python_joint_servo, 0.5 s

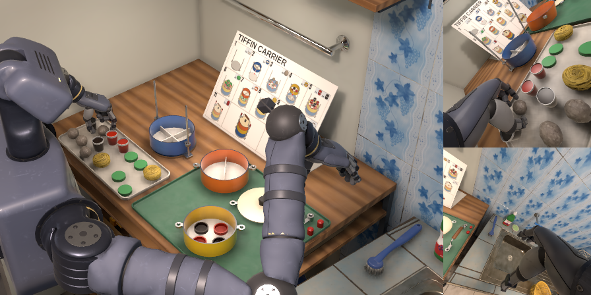R joints 84 47 -53 104 -117 99 -134, 569 -227 392, 0 0 -100, 100 0 0, 96, tips 15 -12 123, 21 106 124, 4 106 125, -13 107 122, -28 104 102. L joints 75 93 -120 72 165 -32 -91, 370 632 29, 3 -1 -100, -95 31 -3, 27, tips 15 -17 124, 15 -76 125, 6 -44 74, -10 -40 66, -22 -39 60. Torso joints 712. Base. Camera -93 -1064 1332, 36 69 -63, 88 -47 -1
right.servo_j([1.470, 0.812, -0.933, 1.823, -2.035, 1.728, -2.330])
right.gripper.move(0.096)
right.move_thumb(0.015, -0.012, 0.123)
right.move_index(0.021, 0.106, 0.124)
right.move_middle(0.004, 0.106, 0.125)
right.move_ring(-0.013, 0.107, 0.122)
right.move_little(-0.028, 0.104, 0.102)
left.servo_j([1.306, 1.619, -2.088, 1.262, 2.884, -0.561, -1.592])
left.gripper.move(0.027)
left.move_thumb(0.015, -0.017, 0.124)
left.move_index(0.015, -0.076, 0.125)
left.move_middle(0.006, -0.044, 0.074)
left.move_ring(-0.010, -0.040, 0.066)
left.move_little(-0.022, -0.039, 0.060)
torso.move(0.712)
base.move(0.000, 0.000, 0.000)

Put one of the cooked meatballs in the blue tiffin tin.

right.servo_j([1.474, 0.810, -0.932, 1.820, -2.033, 1.731, -2.332])
left.servo_j([1.396, 1.619, -2.173, 1.258, 2.878, -0.564, -1.591])
left.gripper.move(0.022)
left.move_thumb(0.015, -0.022, 0.124)
left.move_index(0.015, -0.072, 0.125)
left.move_middle(0.006, -0.044, 0.075)
left.move_ring(-0.010, -0.041, 0.066)
left.move_little(-0.021, -0.039, 0.059)
torso.move(0.711)
